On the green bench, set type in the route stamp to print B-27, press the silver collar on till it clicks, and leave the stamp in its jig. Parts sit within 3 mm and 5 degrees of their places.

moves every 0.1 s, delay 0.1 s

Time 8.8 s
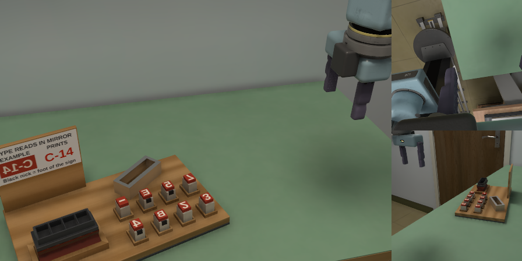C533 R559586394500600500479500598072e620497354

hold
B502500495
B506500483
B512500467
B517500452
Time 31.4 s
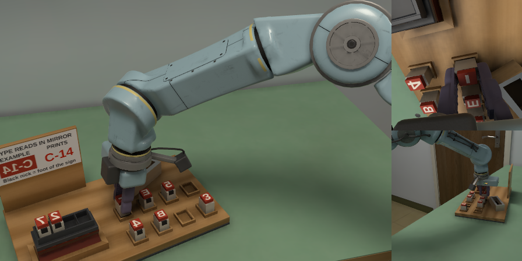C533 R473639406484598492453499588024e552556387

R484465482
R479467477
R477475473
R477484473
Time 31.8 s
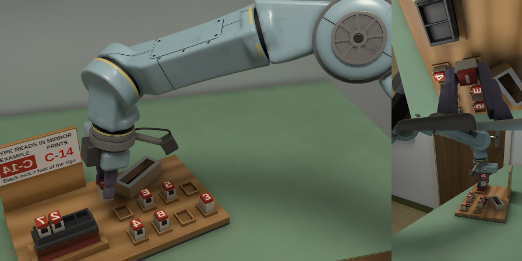C533 R465624398484598493453499588024e548554379

R479493476
R482498480
R488500487
R494500493
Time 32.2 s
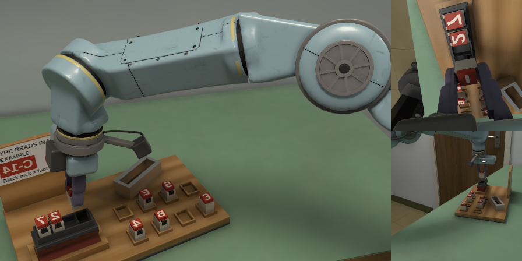C533 R456621388484598492453499588024e542559372

R498501498
hold
hold
hold
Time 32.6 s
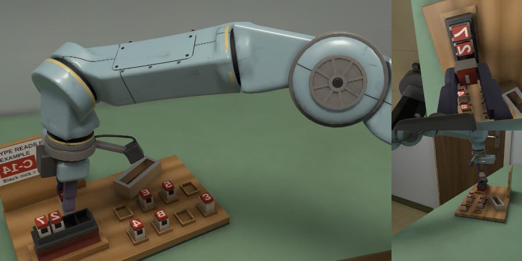C533 R455621387484598492453499588024e542560371

hold
hold
hold
R500499501
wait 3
R500503500
R500506500
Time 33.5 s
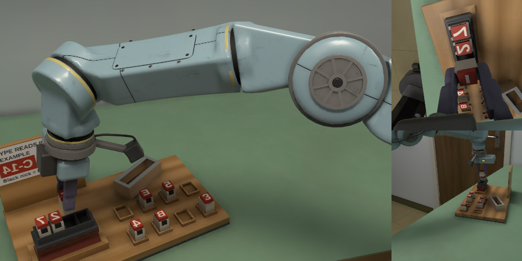C533 R455621388484598492453499588024e542560371

R500511500
R500514500500499500500
R500512500
R500509500
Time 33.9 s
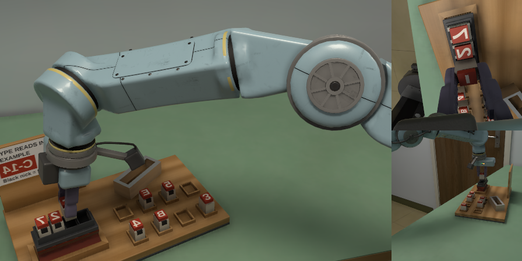C533 R455625388484598492453499588024e542562372

R500508500
R500508500
R500507500
R500505500
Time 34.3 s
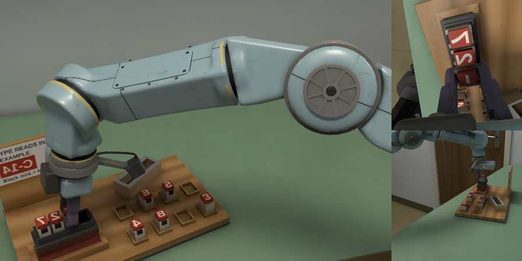C533 R455630388484598492452499588024e541564372

R500503500
hold
hold
R500501500500500500510
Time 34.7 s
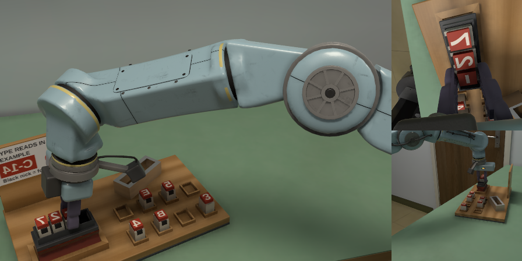C533 R455631388484598492452499588024e541564372

hold
hold
hold
R500497500
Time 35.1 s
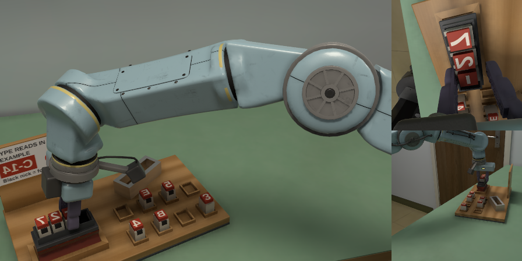C533 R455631388484598492452499588034e541564373

R501493499
R503488498
R504485500500500499500
R511487504
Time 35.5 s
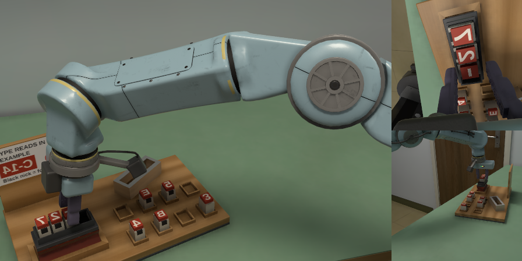C533 R457626387485599492453499588034e542560372

R522494507501500499500
R533497510501500498500
R539500511501500497500
R541505513501500498500e526471518
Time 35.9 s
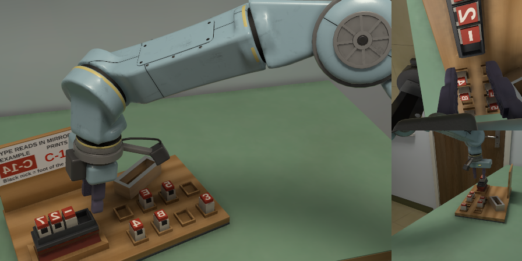C533 R470625391487599494452500588034e551547377

R542512513501500498500
R540518513501500497500
R534521510501500497500
R525519508501500498500
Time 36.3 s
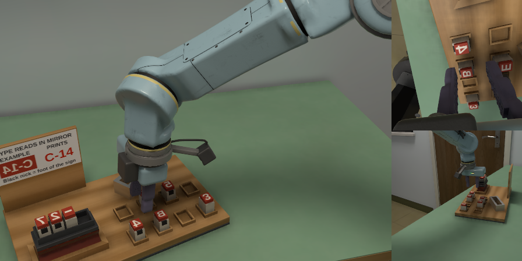C533 R487632396491599495453500588034e560539384

R515512505
R507505502
hold
hold
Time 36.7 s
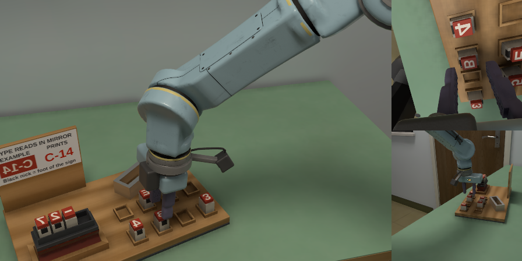C533 R491635397492600496453500588034e561538385

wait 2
R499503500
R499507501501500499500
R500510501
R500511500
R500511500
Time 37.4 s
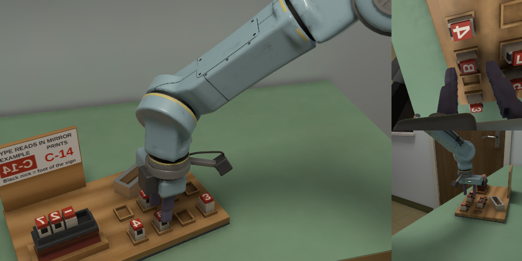C533 R491638398492600497453499588034e559541385

R500510500
R500507501
R499505501500500500486
R499502502
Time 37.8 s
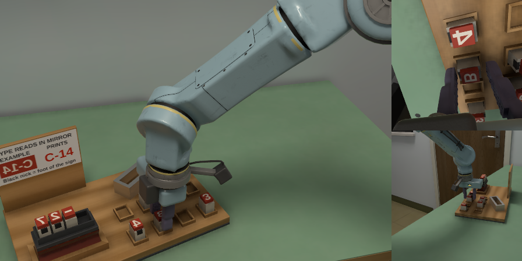C533 R491642398492600497453499588034e558543385

R499500502
hold
R500500500500500500493
hold
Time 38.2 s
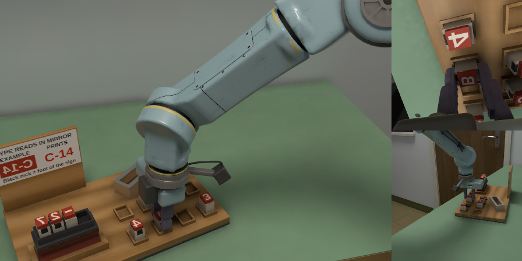C533 R490643398493600497453500588024e558543386

hold
R499495500
R498487499
R492477498
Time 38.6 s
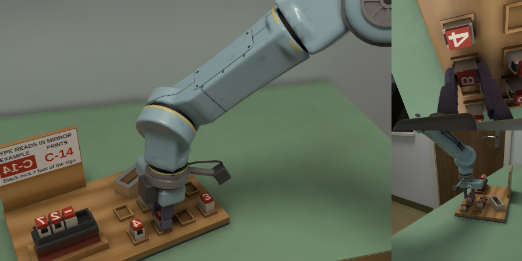C533 R490641398493600496453500588024e559542385

R484469495
R473466492
R465467489499500500500
R460475488
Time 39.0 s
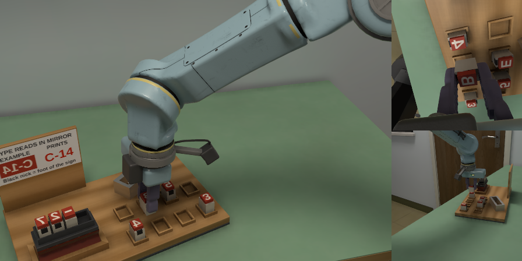C533 R481627396492600496453500588024e555542380

R459485488499500499500
R463494490
R468499492
R480500494
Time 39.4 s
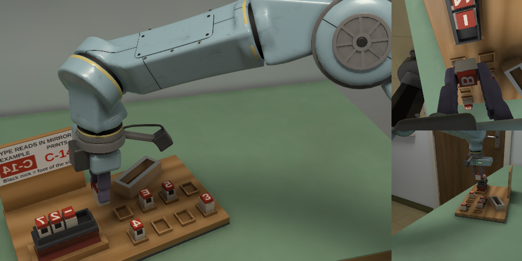C533 R464621391494600495453501588024e544557373

R490500497
hold
R499500500
hold
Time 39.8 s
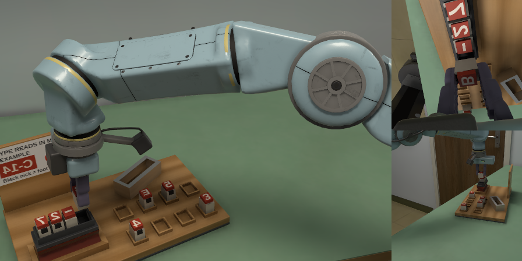C533 R460621390493600495453501588024e542560371

hold
R500503501
R499506501
R499510500
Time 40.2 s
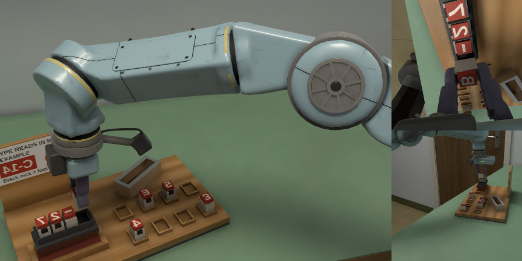C533 R460623390493600495453501588024e541561371

R500513500
R500512500
R500510501
R500508500
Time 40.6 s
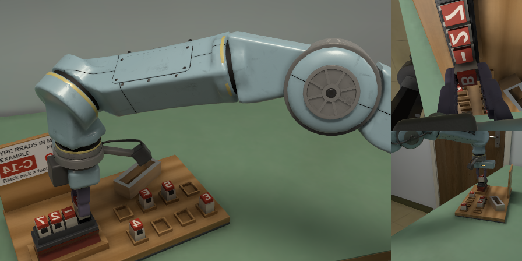C533 R460628390493600495453501588024e541563372

R500508500
R500507500
R500505500
R500503500
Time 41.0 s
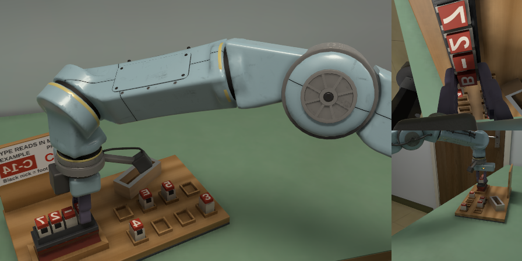C533 R460631390493600495452501588024e541564372

hold
hold
R500501500500500500510
hold
hold
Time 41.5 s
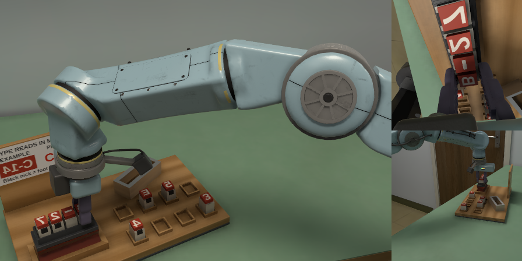C533 R460631390493600495452501588034e541564372

hold
R501497500
R501492499
R502484500
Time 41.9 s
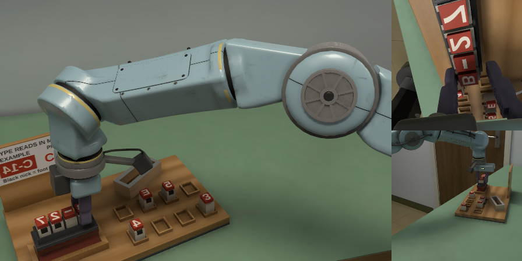C533 R460630390493600495453501588034e541563372

R503476503500499500500
R507478512499495500500
R512487524499491501500
R517497535498488502516
